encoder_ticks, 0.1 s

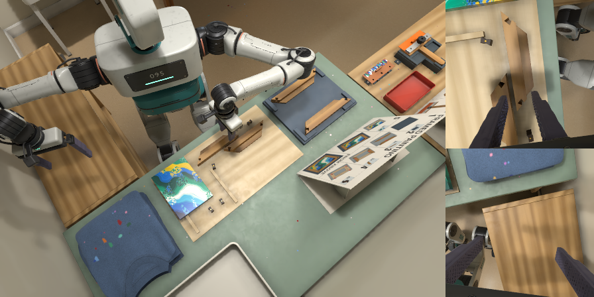R joints 131 81 -97 120 114 -115 44, 310 -370 207, 0 0 -100, 0 -100 0, 128. L joints 93 51 -79 129 -80 100 10, 333 184 93, 0 1 -100, -94 -35 0, 42. Torso joints 262. Base. Camera 764 84 1027, -37 6 -93, 29 95 -5
3533,2964,949,3412,3342,739,2553,128,3102,2623,1151,3519,1136,3183,2165,42,262,0,0,2048

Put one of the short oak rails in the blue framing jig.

3539,2959,953,3404,3349,732,2554,128,3121,2514,1126,3451,1130,3165,2205,42,257,0,0,2048
